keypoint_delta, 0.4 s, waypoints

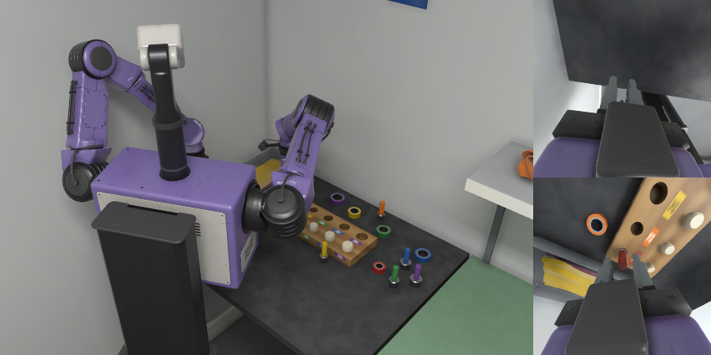R 57 1074 1509, 0 100 0, -8 0 -100, 36. L -227 991 1351, 0 100 0, 71 0 -70, 20. Base. Camera 1159, -1 57 82, 100 2 0

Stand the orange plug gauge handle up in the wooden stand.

R543467479511498504530499504 L501499500498501500498501500 B500500500
